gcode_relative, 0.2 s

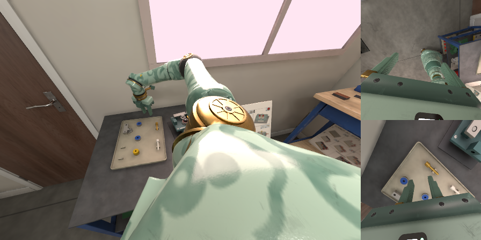R 416 -584 131, -3 -15 -99, -99 17 1, 37. L 467 334 424, 1 0 -100, 0 -100 0, 110. Base. Head -74 42. Camera 68 -80 594, 20 -71 -67, -96 -27 0

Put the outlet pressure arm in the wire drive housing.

T1 G91 G1 X41.6 Y17.3 Z-5.2 A-2.2 B0.4 C10.4 S36.5
